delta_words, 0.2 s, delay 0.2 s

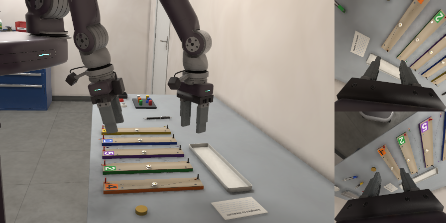R -118 278 785, 27 96 5, 10 -8 99, 53. L 92 285 834, 5 100 1, -61 2 79, 53. Camera 1286, 2 29 96, 100 -7 0

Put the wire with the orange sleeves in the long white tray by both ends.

R right 6 down 5 away 5 tipnear 4 cw 3 tipleft 3 L right 22 up 1 away 1 tipnear 1 cw 5 tipleft 3
